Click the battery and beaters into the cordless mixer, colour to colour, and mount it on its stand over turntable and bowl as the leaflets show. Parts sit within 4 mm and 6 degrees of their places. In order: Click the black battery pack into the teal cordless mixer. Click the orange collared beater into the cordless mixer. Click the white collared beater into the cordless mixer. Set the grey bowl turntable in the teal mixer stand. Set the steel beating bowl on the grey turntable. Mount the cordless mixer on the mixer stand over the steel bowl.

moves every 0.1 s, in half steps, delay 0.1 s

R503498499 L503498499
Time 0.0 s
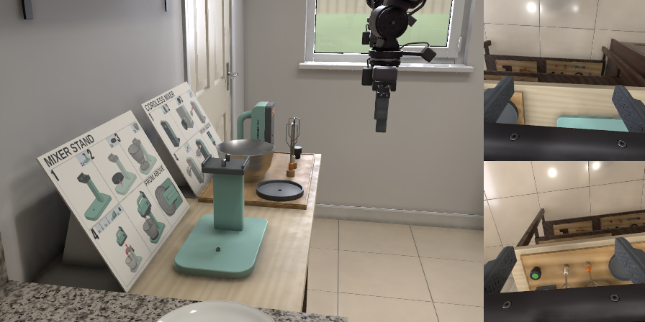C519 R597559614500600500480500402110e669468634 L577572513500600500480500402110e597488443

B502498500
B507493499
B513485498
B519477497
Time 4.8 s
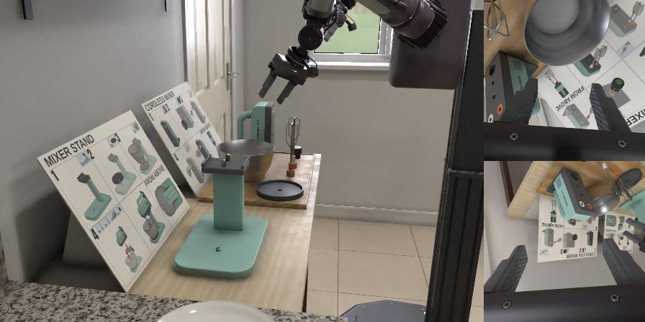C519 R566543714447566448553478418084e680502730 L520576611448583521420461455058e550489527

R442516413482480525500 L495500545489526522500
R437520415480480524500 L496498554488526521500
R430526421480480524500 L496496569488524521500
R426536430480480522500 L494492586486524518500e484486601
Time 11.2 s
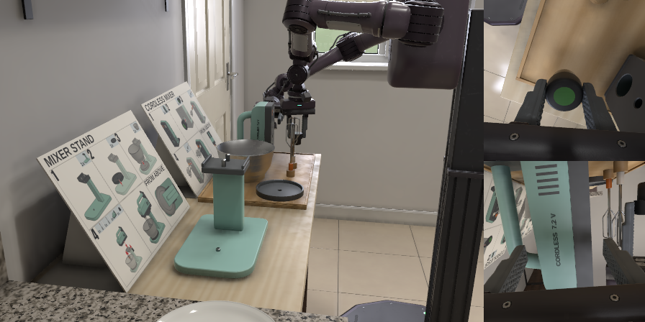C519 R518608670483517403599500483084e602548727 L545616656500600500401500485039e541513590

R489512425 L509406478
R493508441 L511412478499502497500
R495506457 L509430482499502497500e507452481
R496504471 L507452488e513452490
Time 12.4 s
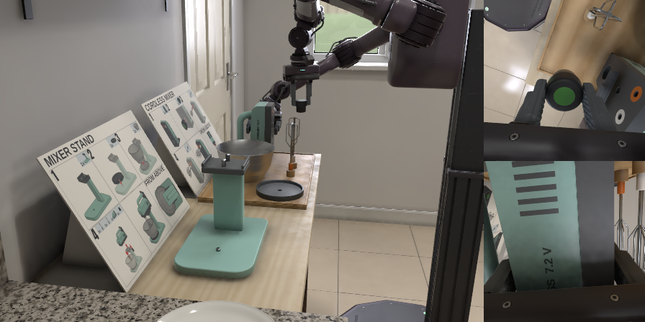C519 R515612651484518403599500484071e597554721 L548589651504600499401504487039e543494581

R503498497500500500490
R503498497500500500490
R503498497500500500490
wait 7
L502498494
hold
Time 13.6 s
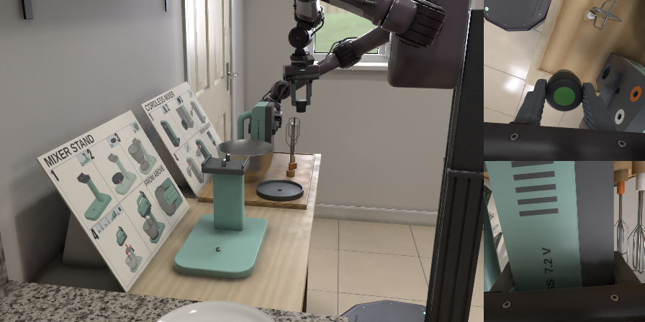C519 R515612651484518403599500484070e597554721 L548589651504600499401504487039e543494581

hold
hold
R505486498499500491500
R508474497497500480500
R510464495496500473500
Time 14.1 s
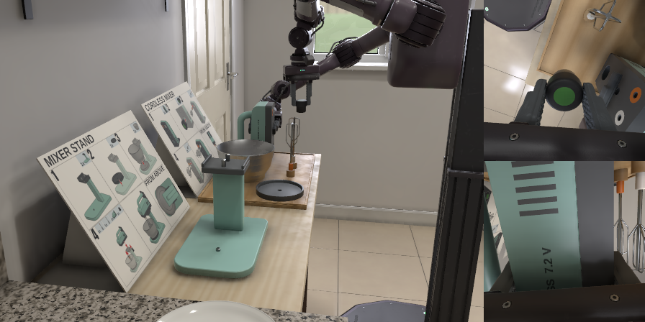C519 R515611651484518403599497484070e598553721 L547589650504600499401504487039e543494581

R512458492495500468500
R513460494494500466500
R513468494494498466500
R513474494494498466500
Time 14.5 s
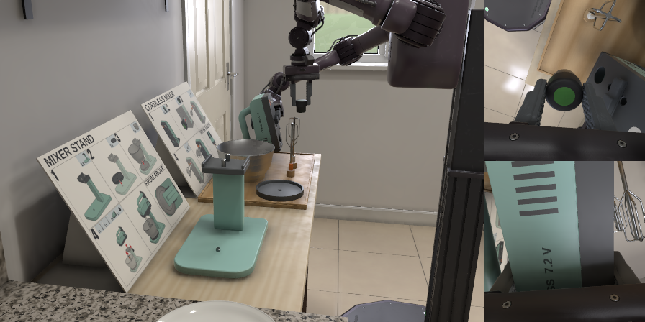C519 R518604650489518402595472484070e599551723 L548589650504600499401504487039e543494581

R514478492493500467500
R514484492493500467500
R515488495494498466500
R513488494494498466500
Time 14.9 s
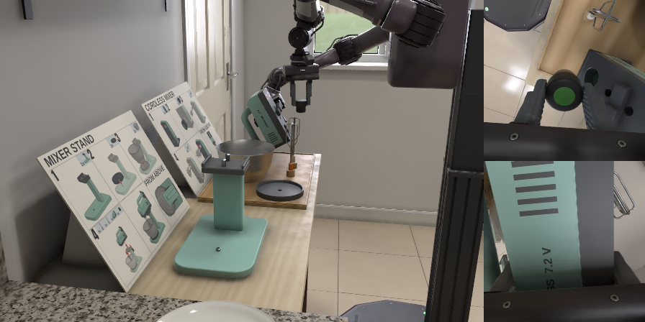C519 R520600649494516401584447486070e598551723 L547589650504600499401504487039e543494581

R513494494494500466500
R514498492494500466500
R515502495495500464500
R513504494495500464500e485500488
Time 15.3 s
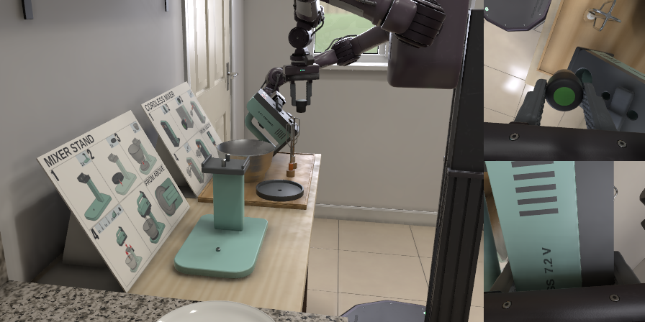C519 R522600649499513401566426490070e596552721 L547589650504600499401504487039e543494581

R514506492494500466500e484502487
R513510494494498466500e482502480
R513514494494498466500e477504476
R513518494496500466500
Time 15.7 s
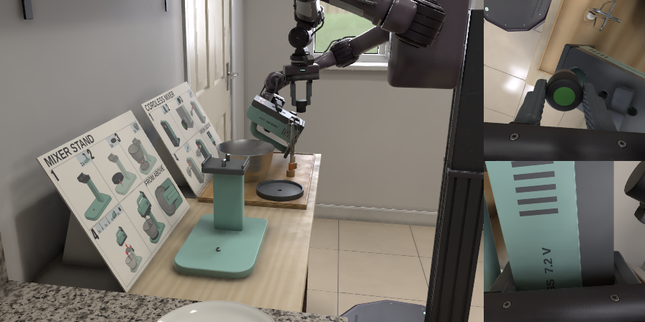C519 R525602648502508400543410493070e594553719 L548589650504600499401504487039e543494581

R514522492496500466500
R516526493495500464500
R513528494494500466500 L503500499
R513528494495500470500 L496512499
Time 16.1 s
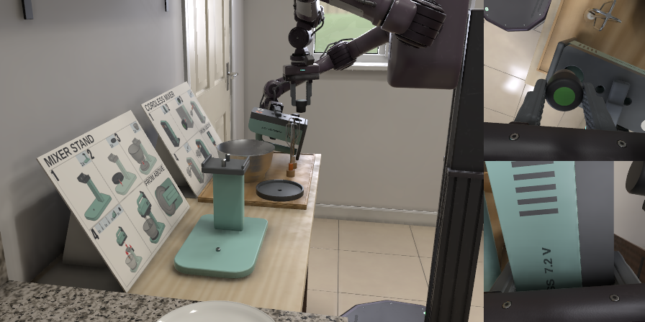C519 R527608648504504400517401497070e591555714 L547589650504600499401504487039e543494581

R509524495497500475500 L491526496
R506520496498500484500 L491530496
R506512496498500493500 L493524497
R506504496 L496512499
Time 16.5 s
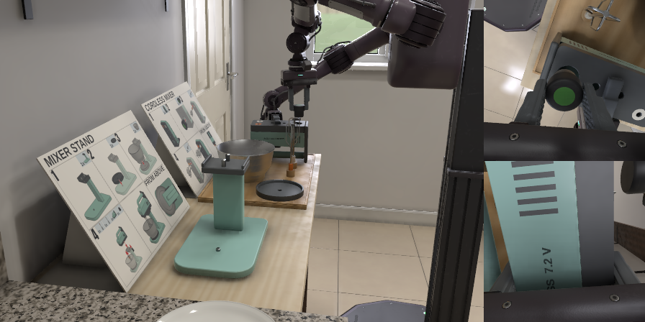C519 R528614647505500400498400500070e588557708 L546594650504600499401504487039e542497582

R506502496502500501500
hold
hold
L501510498
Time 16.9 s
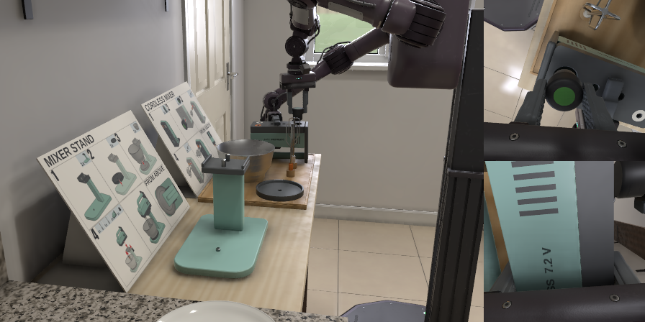C519 R529614647505499400497400500070e587557707 L545596651504600499401504487039e542498582

L500522500
L500526500
L502522501
L503512497
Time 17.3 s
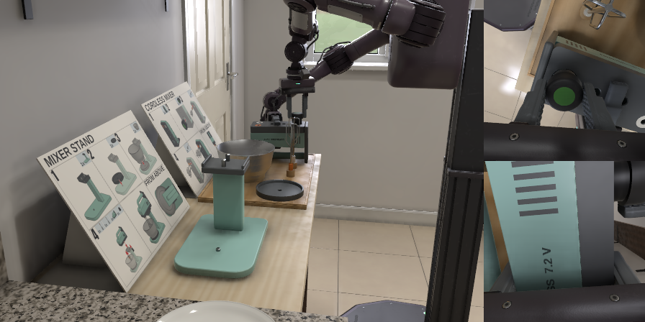C519 R529614647505499400497400500070e587557707 L545600651504600499401504487039e541500583

hold
L501498496
hold
L501500496
L501508496
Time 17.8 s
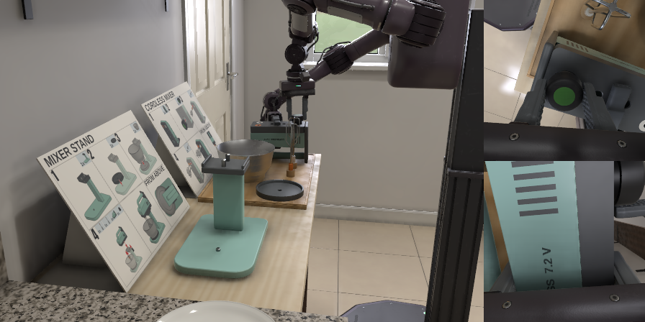C519 R529614647505499400497400500070e587557707 L545602651504600499401504487039e541501583

L501516496
L503518497e502508511
L503516497
L503516497
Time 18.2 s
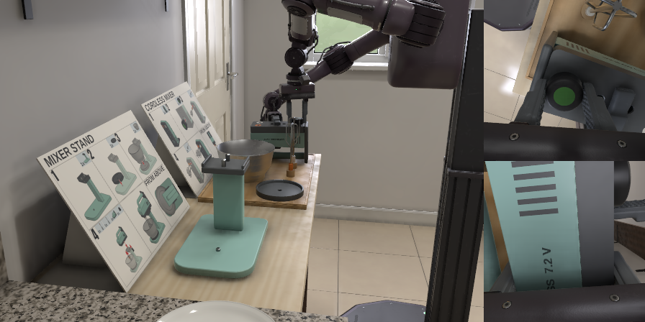C519 R529614647504499400497400500070e587557707 L545604651504600499401503487039e541502584

L501518496
L502510494
L502504494
L502498494
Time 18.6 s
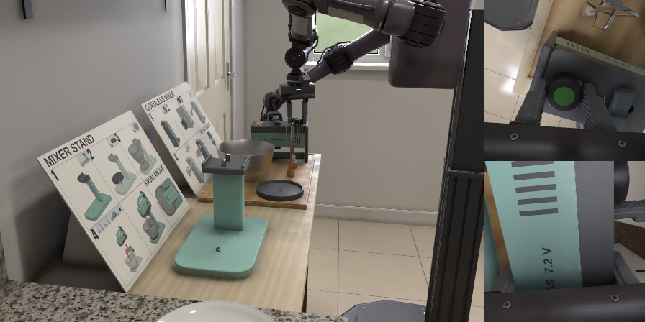C519 R529614647505499400497400500070e587557707 L545605651504600499401504487039e541503584

L501494496
hold
hold
L501494496499500502518
hold
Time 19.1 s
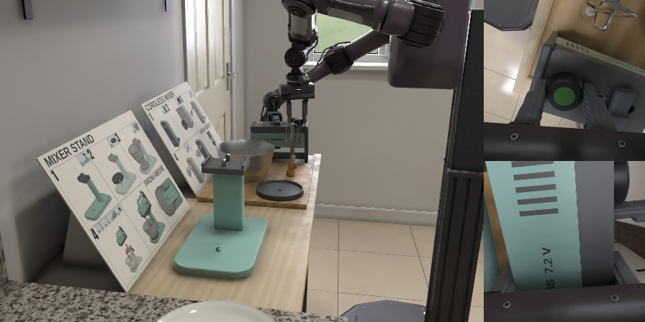C519 R529614647504500400496400500070e587557708 L545605651504600499401504487039e541503584

hold
hold
hold
hold
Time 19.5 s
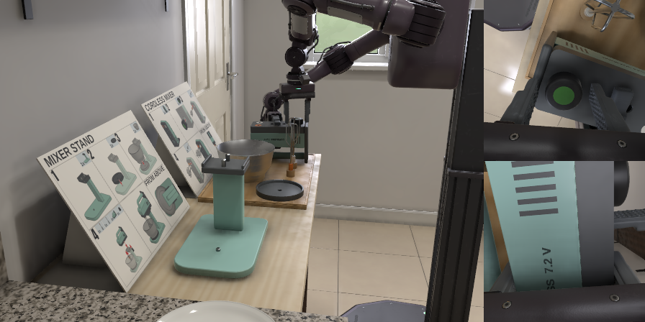C519 R529614647504499400497400500070e587557707 L545604651503600499401503487057e541502584

L501486496
L501460496
L499440487500508500500
L493432467500518500500e505452465
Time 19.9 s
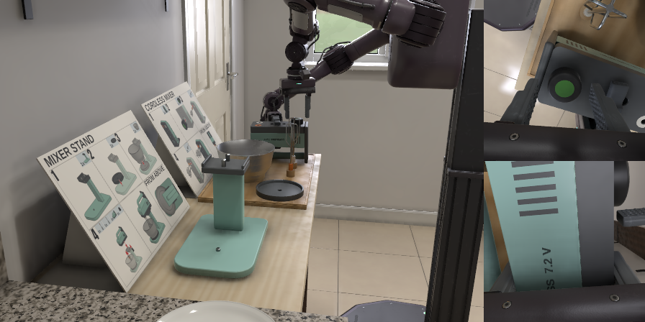C519 R529614647505499400497400500070e587557707 L545598651503600499401503488057e541500583

L491444447501526503500
L488466431502532505500
L485486417501530503500
L484498404499522502500
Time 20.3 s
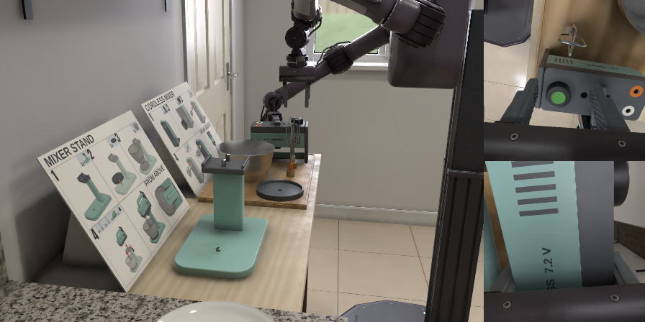C519 R529614647505499400497400500070e587557707 L542588639500600500400501509057e542491572

L484504399499512502500e503492411
L486510398500504500500e508496409
L487510411e508504424
L489508434e507506445
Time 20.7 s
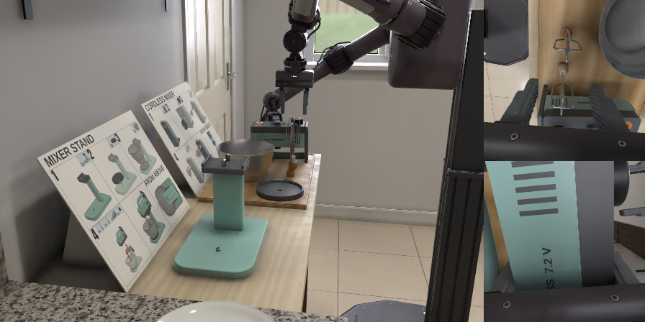C519 R529614647505499400497400500070e587557708 L539590617500600500401500517057e543489551

L494504459
hold
hold
hold
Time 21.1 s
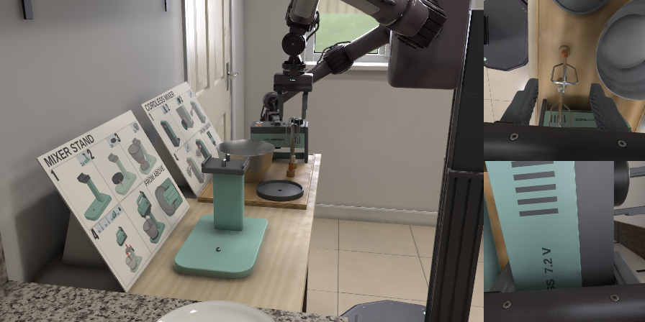C519 R529614647505499400497400500070e587557707 L537590610500600500401500517057e544489542

hold
hold
L501526498
L501554498
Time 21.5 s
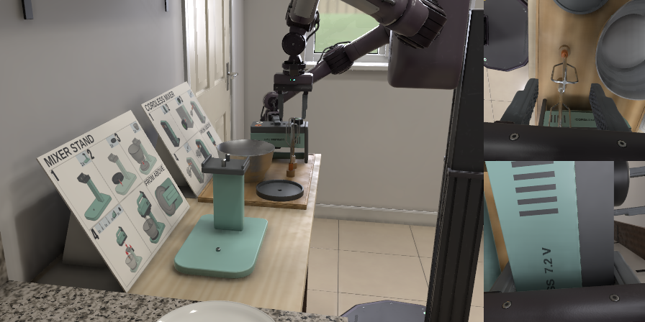C519 R529614647505499400497400500070e587557707 L537591610500600500401500516057e544489543

L501578498
L503588499e478548524
L503576499e483538521
L503552499e489528517
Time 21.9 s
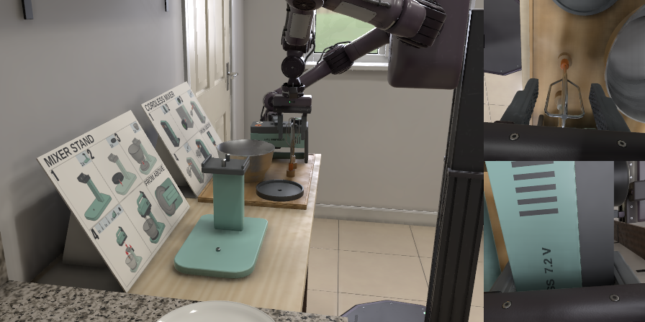C519 R529614647505500400497400500070e587557707 L537609609500600499401501516057e540498547

L503536499
L503524499
L501512498
L501504498
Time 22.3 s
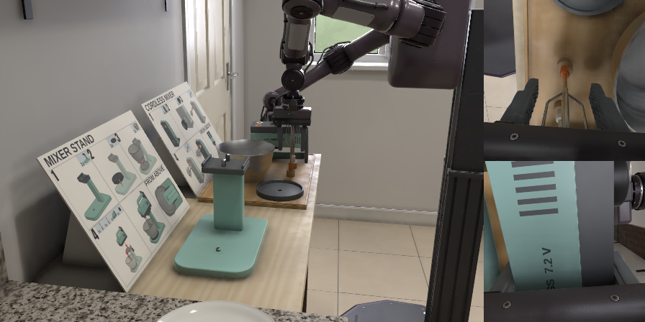C519 R529614647505499400497400500070e587557707 L537616610500600500401500517057e538503549

L503504499500500500460
L503504499500500500460
L503504497500500500460
hold
L501504496500500500460
L501504498501500498461
